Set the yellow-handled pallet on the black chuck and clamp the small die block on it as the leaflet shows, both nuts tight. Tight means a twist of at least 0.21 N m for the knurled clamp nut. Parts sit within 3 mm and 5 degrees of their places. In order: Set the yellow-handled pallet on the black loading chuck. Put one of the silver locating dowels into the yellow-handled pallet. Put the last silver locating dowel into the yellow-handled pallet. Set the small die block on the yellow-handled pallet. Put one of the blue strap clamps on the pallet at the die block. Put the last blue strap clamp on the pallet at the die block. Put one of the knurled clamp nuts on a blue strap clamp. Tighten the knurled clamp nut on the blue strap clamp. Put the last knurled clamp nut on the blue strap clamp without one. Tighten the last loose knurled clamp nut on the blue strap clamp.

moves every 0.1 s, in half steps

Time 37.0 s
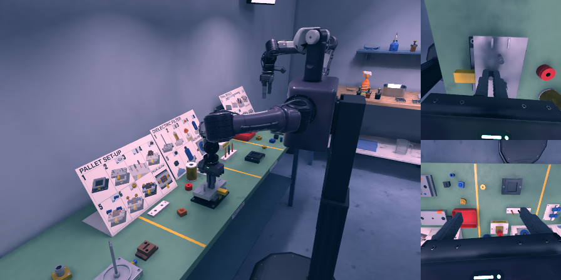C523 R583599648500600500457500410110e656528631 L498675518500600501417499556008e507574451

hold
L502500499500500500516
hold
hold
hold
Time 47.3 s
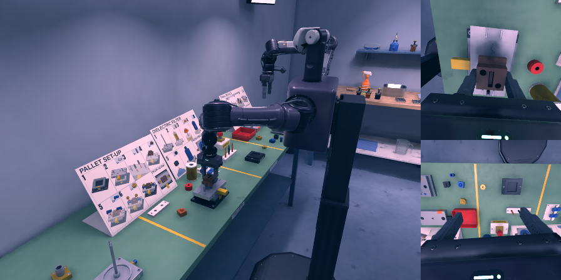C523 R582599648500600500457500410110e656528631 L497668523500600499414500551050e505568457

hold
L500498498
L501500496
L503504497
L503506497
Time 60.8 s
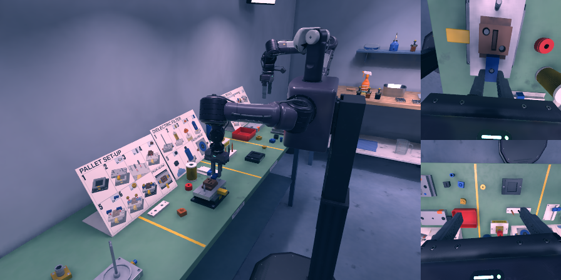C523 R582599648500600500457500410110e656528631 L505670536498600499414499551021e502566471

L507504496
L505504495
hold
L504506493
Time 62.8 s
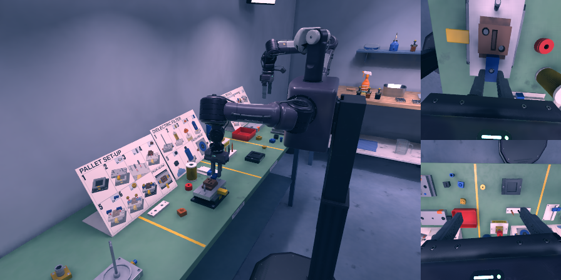C523 R582599647500600500457500410110e655528631 L505670536498600498414500551021e502567472

L511502507
L513502507
L513504505
L514504503
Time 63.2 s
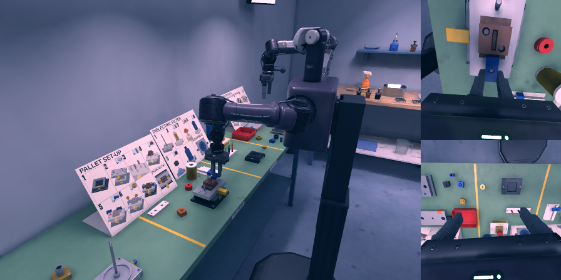C523 R582599647500600500457500410110e656528631 L505670536498600498414499551021e502567472

L510502501
L509504498503502497500
L505504497503504497500
L503504497
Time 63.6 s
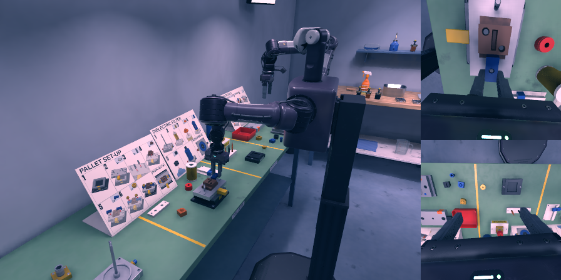C523 R583599648500600500457500410110e656528631 L505670536499600500415499553021e502567471

L501504496500502498500
L499504496
L499506496502502500500
hold
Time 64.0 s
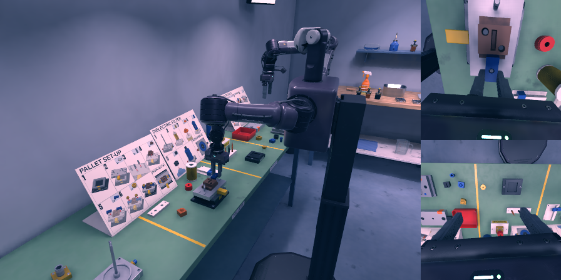C523 R583599648500600500457500410110e656528631 L505670536499600500416499554021e502567470

hold
L498506493
L498506491
hold
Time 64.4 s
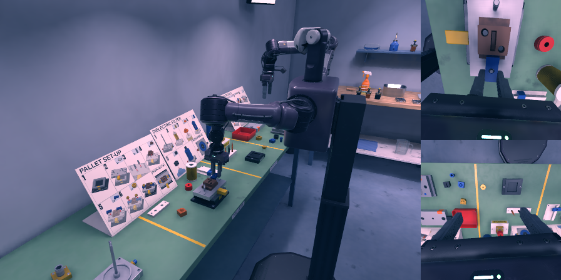C523 R583599648500600500457500410110e655528631 L505670536499600500416499554021e502567470

L498504491
L499504489
L497506489
hold
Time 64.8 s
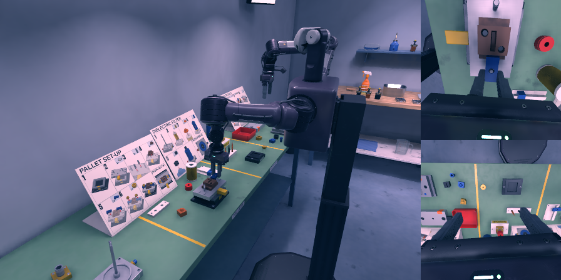C523 R583599648500600500457500410110e656528631 L505669536499600500416499554021e502567469

L493506486
L491506485
L491506487
L492506490
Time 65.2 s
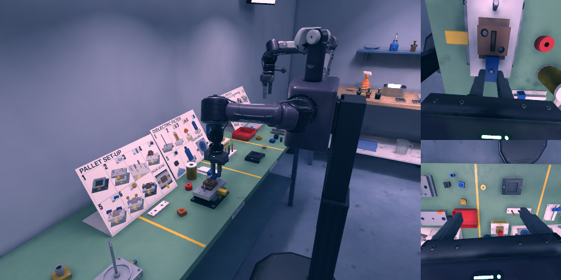C523 R583599648500600500457500410110e655528631 L504669535500600501416500554021e503567468

L494508492498500500500
L495508495
L497508495498498500500
L500508494
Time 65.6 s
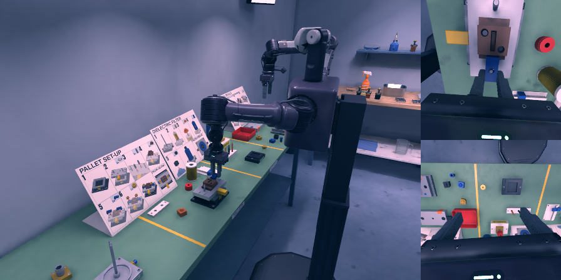C523 R583599648500600500457500410110e655528631 L504670536500600499416501554021e502567470

hold
L500506494
hold
L500504494
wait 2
L495502495
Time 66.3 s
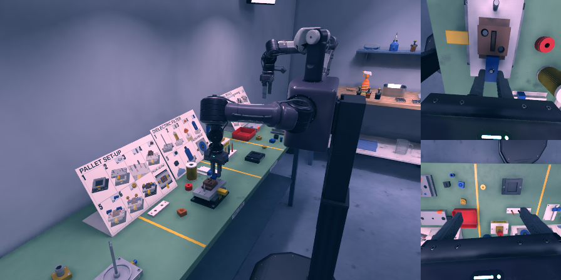C523 R583599648500600500457500410110e655528631 L504670536500600499416501554021e502567470

L493498494
L491498494
L489500495
L489504495
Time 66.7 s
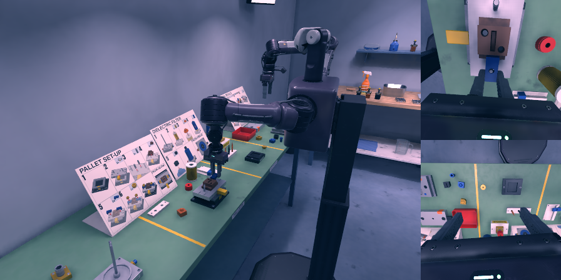C523 R583599648500600500457500410110e655528631 L504669536502600499416502554021e502567470

L488506497
L491506496
L495506497
L497506497500498502500
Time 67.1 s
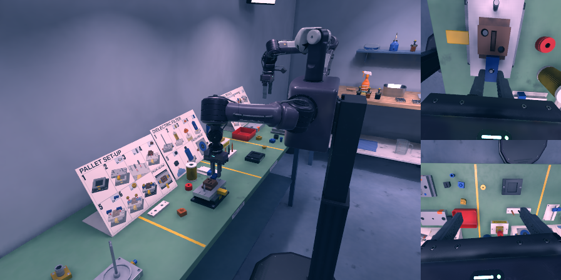C523 R583599648500600500457500410110e655528631 L504670536501600499415501553021e502567470

L500504498500496502500
L503504497502496500500
L505504497
L505504495
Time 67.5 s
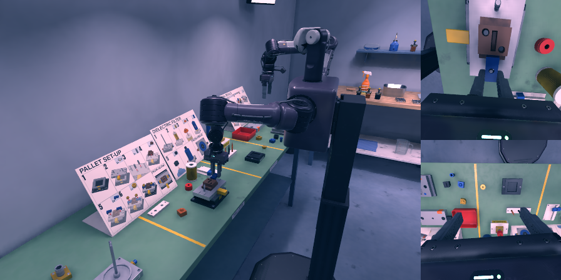C523 R582599648500600500457500410110e655528631 L504670536500600499414500551021e502567470

hold
L505504497
L504504499
hold
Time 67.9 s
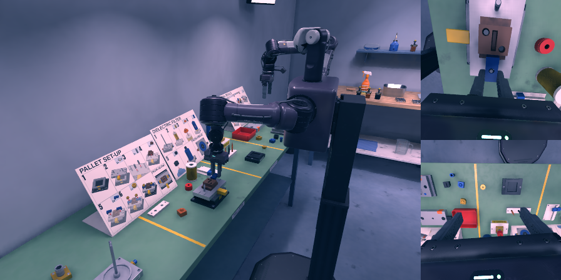C523 R583599648500600500457500410110e656528631 L504670536500600499414500551021e502567470

L504504501
L503504503
L503504503
L503504505
L504504507
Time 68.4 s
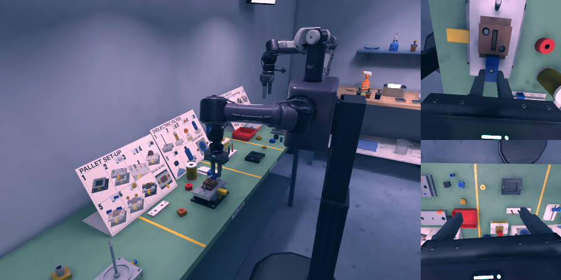C523 R583599648500600500457500410110e655528631 L505670536500600498414501551021e502567471

L506504508
L508504510502500499500
L508504510
L510502511
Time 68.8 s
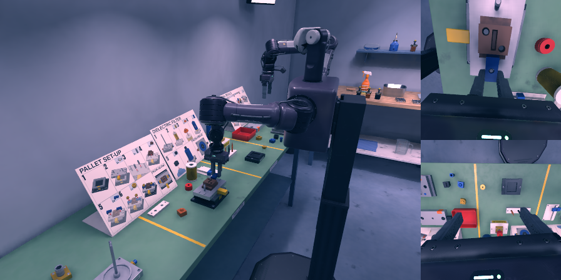C523 R582599647500600500457500410110e655528631 L505670536499600497414501551021e502567472

L509502506
L506502501
hold
L506504501
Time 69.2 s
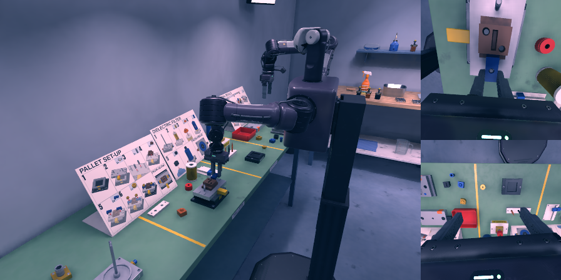C523 R582599648500600500457500410110e656528631 L505670536500600498414501551021e502567471

L506504501
hold
L510504502
L511504505
L514504503
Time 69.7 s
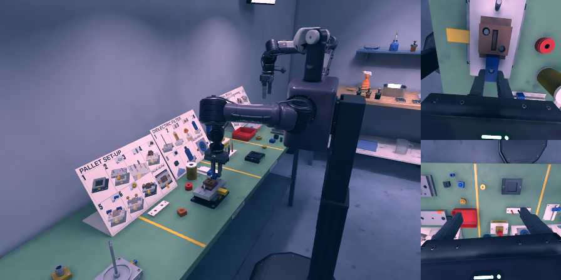C523 R582599648500600500457500410110e656528631 L505670536499600498414500551021e502567472

L516502502
L518504503
L514502502500500498500
L510500501
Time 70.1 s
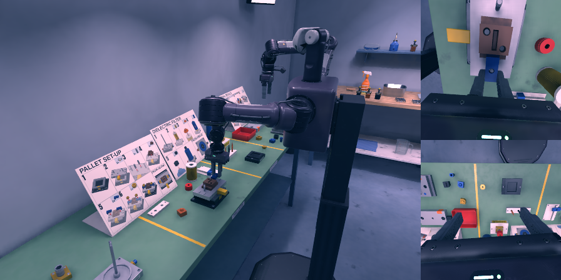C523 R582599648500600500457500410110e656528631 L505670536499600498414500551021e502567472

L507498498501502496500
L502496499500504498500
L500498498
L500502498502502500500
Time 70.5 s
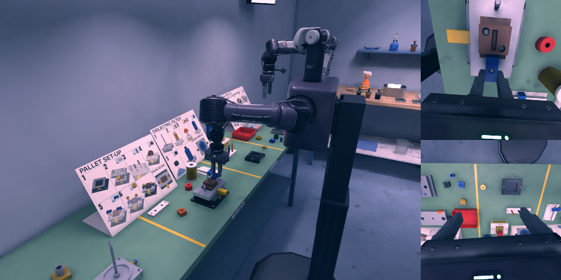C523 R583599648500600500457500410110e656528631 L505670536500600498415501553021e502567471

L500506498
L500506498
hold
L501506496500500498500
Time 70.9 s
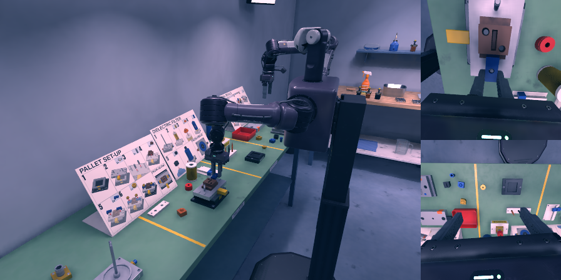C523 R583599648500600500457500410110e656528631 L505670536499600498415500553021e502568471

hold
hold
L494504499
L494504500
L498504501
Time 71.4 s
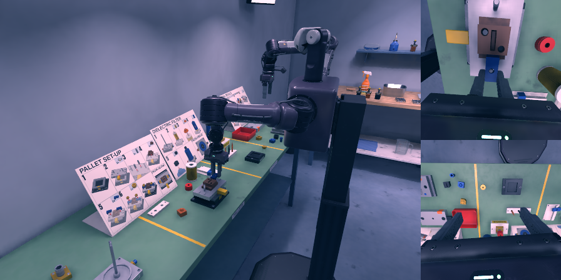C523 R583599648500600500457500410110e655528631 L505670536500600498415501553021e502568471

L500504500
L500504502
hold
L500504500
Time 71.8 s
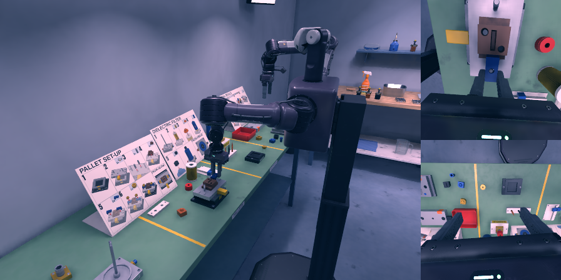C523 R583599648500600500457500410110e655528631 L505670536500600498415501553021e502568472

hold
L502504499
L500504498
L501504496
L500504494
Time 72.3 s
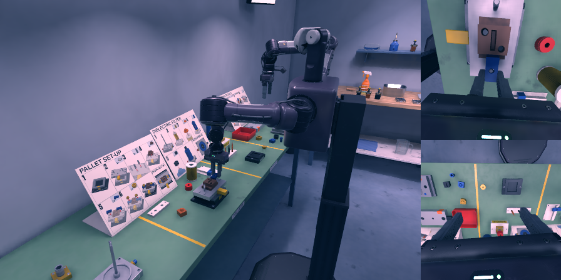C523 R583599648500600500457500410110e655528631 L505670536499600498415501553021e502568471

hold
L498504493
L496504493
L496504493500502500500
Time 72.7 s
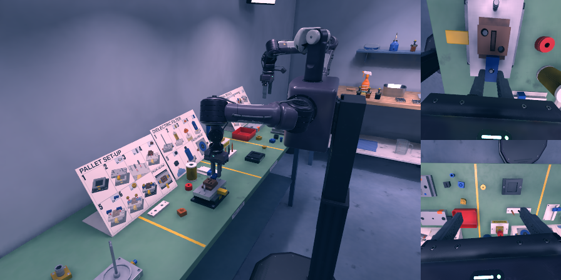C523 R583599648500600500457500410110e656528631 L504670536500600499416501553021e502568470

L498506493500504500500
L496506493500500500500
L493504494500494500500
L493504494500492500500
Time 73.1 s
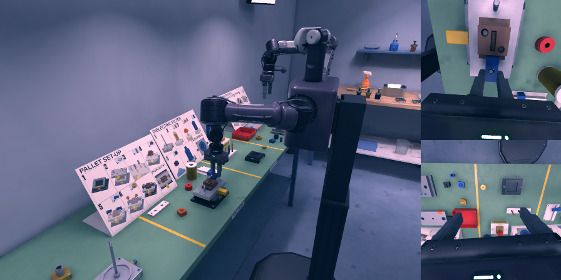C523 R583599648500600500457500410110e655528631 L504670536500600499415501552021e502568470

L494506492
L494506492500504502500
L493504494500508502500
L491504494500504500500
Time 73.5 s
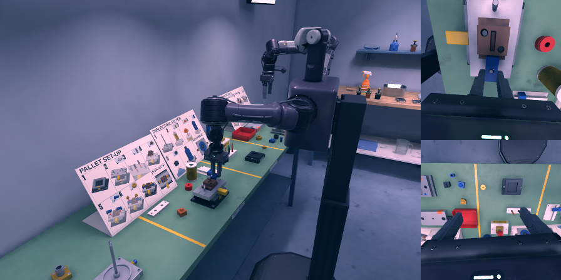C523 R583599648500600500457500410110e655528631 L505670536500600498416501554021e502568470

L492504492500496500500
L491506494501492502500
L493506494500494502500
L497504495
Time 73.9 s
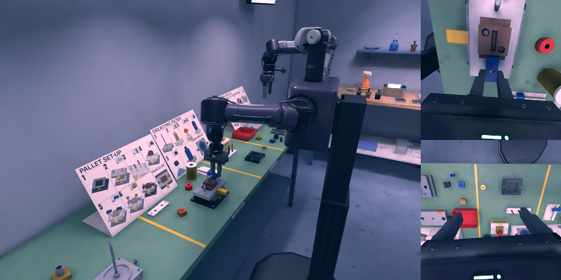C523 R583599648500600500457500410110e655528631 L504670536500600499414501552021e502568470

L499504496500498500500
L503506497
hold
L505504495
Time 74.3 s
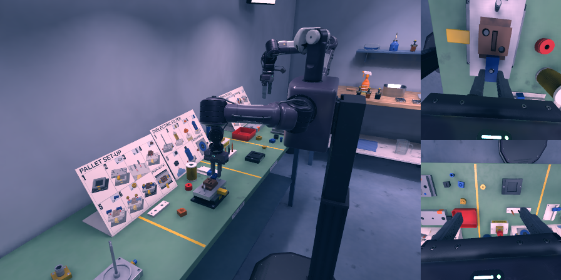C523 R583599648500600500457500410110e655528631 L504670536500600498414501551021e502568471

hold
hold
L503506497500502498500
L503506495500506498500
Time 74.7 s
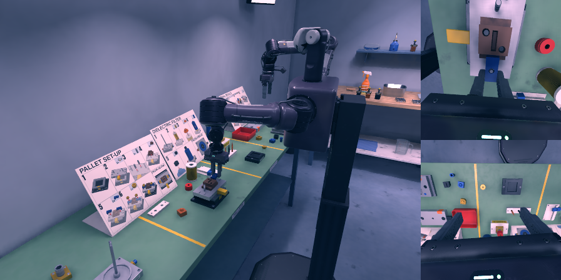C523 R583599648500600500457500410110e656528631 L505670536500600498415501552021e502568471

L501504494502506500500
hold
L501504496500498498500
hold
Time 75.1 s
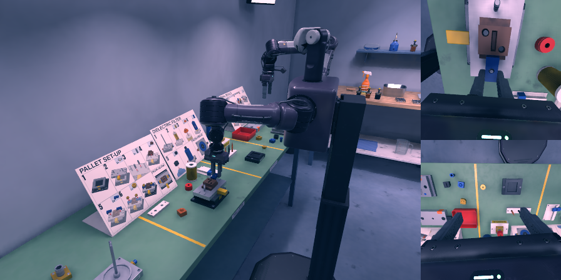C523 R583599648500600500457500410110e656528631 L505670536500600498415501553021e502568470

hold
L501488496
L501476494
L498462493500498500500
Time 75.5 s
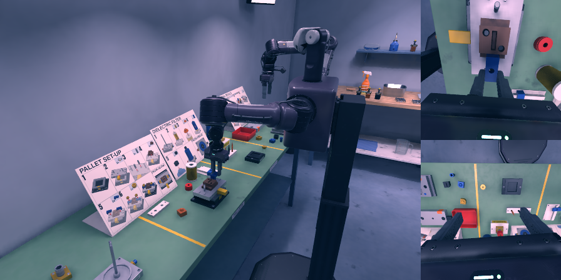C523 R582599648500600500457500410110e656528631 L505666535500600499415501553021e502567469

L495452486
L487454470
L474466450502498500500
L460484430
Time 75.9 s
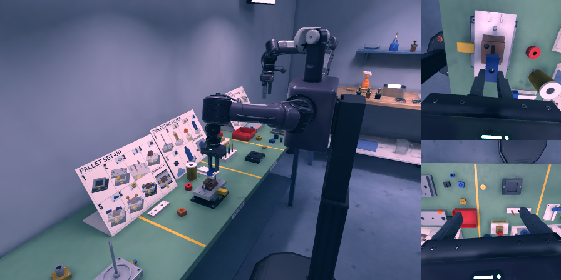C523 R583599648500600500457500410110e656528631 L500658528500600500414500552021e505563461

L455502418500498500500e523500434
L462520430500498500500
L475532452500498500500
L488534474
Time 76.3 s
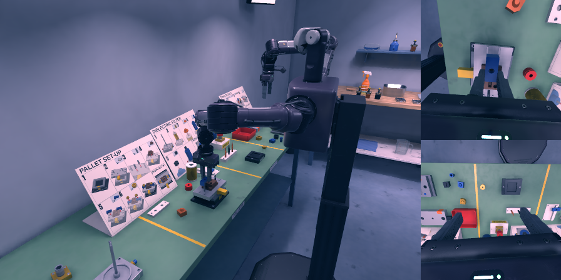C523 R582599647500600500457500410110e656528631 L492663514501600500414501550021e509565449

L496528491
L500514498
hold
hold
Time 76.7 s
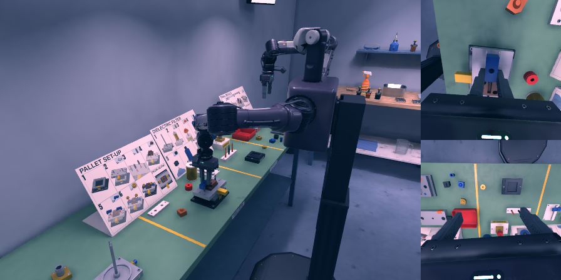C523 R583599648500600500457500410110e656528631 L492666514500600500414500550021e509567449

hold
hold
hold
L501500502
hold
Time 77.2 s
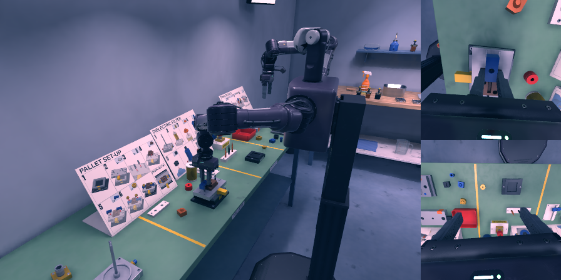C523 R582599648500600500457500410110e656528631 L492666514500600500414500550021e509567449

hold
hold
L502500499
L502502500502502500500
L502506500
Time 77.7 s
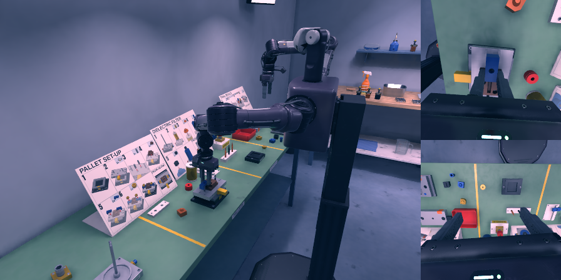C523 R583599648500600500457500410110e656528631 L492667515500600500414500551021e509567449

L502508499
L500508498
L500508498
L502510499
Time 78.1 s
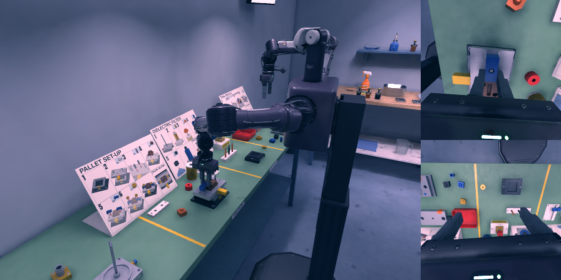C523 R583599648500600500457500410110e656528631 L492669515500600500414500551021e508568449

L502510499
L502508499
L502508499
L500508498
